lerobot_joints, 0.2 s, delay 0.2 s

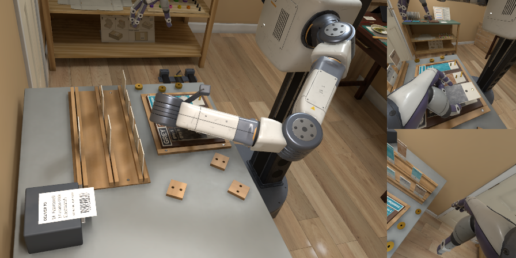R joints 92 41 -79 120 -118 92 -105, 520 -115 192, 0 0 -100, 100 0 0, 96, tips 15 -12 123, 21 106 124, 4 106 125, -13 107 122, -28 104 102. L joints 60 46 -60 78 119 -103 -44, 449 233 57, -62 2 -78, 2 100 1, 33, tips 15 -13 124, 15 -78 125, 6 -44 67, -10 -42 59, -22 -41 54. Torso joints 639. Camera 799 936 731, -33 -67 -67, -94 29 17
{"right_j1.pos": 92.4, "right_j2.pos": 41.4, "right_j3.pos": -78.8, "right_j4.pos": 119.8, "right_j5.pos": -118.3, "right_j6.pos": 91.8, "right_j7.pos": -104.6, "right_grip.pos": 100, "right_thumb_x.pos": 14.9, "right_thumb_y.pos": -12.0, "right_thumb_z.pos": 123.1, "right_index_x.pos": 21.1, "right_index_y.pos": 105.6, "right_index_z.pos": 124.2, "right_middle_x.pos": 3.9, "right_middle_y.pos": 106.3, "right_middle_z.pos": 125.3, "right_ring_x.pos": -12.5, "right_ring_y.pos": 106.7, "right_ring_z.pos": 121.6, "right_little_x.pos": -28.1, "right_little_y.pos": 104.4, "right_little_z.pos": 102.2, "left_j1.pos": 59.6, "left_j2.pos": 46.3, "left_j3.pos": -60.2, "left_j4.pos": 78.5, "left_j5.pos": 118.9, "left_j6.pos": -102.6, "left_j7.pos": -44.3, "left_grip.pos": 34, "left_thumb_x.pos": 14.9, "left_thumb_y.pos": -13.0, "left_thumb_z.pos": 124.4, "left_index_x.pos": 15.2, "left_index_y.pos": -78.0, "left_index_z.pos": 125.1, "left_middle_x.pos": 6.3, "left_middle_y.pos": -43.8, "left_middle_z.pos": 66.7, "left_ring_x.pos": -10.4, "left_ring_y.pos": -41.5, "left_ring_z.pos": 59.3, "left_little_x.pos": -21.9, "left_little_y.pos": -41.1, "left_little_z.pos": 53.6, "t1.pos": 638.7}

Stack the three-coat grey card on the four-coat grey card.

{"right_j1.pos": 92.4, "right_j2.pos": 41.4, "right_j3.pos": -78.8, "right_j4.pos": 119.8, "right_j5.pos": -118.3, "right_j6.pos": 91.8, "right_j7.pos": -104.6, "right_grip.pos": 100, "right_thumb_x.pos": 14.9, "right_thumb_y.pos": -12.0, "right_thumb_z.pos": 123.1, "right_index_x.pos": 21.1, "right_index_y.pos": 105.6, "right_index_z.pos": 124.3, "right_middle_x.pos": 3.9, "right_middle_y.pos": 106.3, "right_middle_z.pos": 125.3, "right_ring_x.pos": -12.6, "right_ring_y.pos": 106.7, "right_ring_z.pos": 121.6, "right_little_x.pos": -28.1, "right_little_y.pos": 104.3, "right_little_z.pos": 102.2, "left_j1.pos": 59.1, "left_j2.pos": 46.1, "left_j3.pos": -60.3, "left_j4.pos": 78.3, "left_j5.pos": 118.6, "left_j6.pos": -102.2, "left_j7.pos": -44.7, "left_grip.pos": 19, "left_thumb_x.pos": 15.1, "left_thumb_y.pos": -19.4, "left_thumb_z.pos": 123.6, "left_index_x.pos": 15.8, "left_index_y.pos": -72.0, "left_index_z.pos": 124.5, "left_middle_x.pos": 6.3, "left_middle_y.pos": -43.8, "left_middle_z.pos": 67.2, "left_ring_x.pos": -10.6, "left_ring_y.pos": -41.7, "left_ring_z.pos": 59.2, "left_little_x.pos": -21.3, "left_little_y.pos": -40.6, "left_little_z.pos": 53.9, "t1.pos": 638.7}
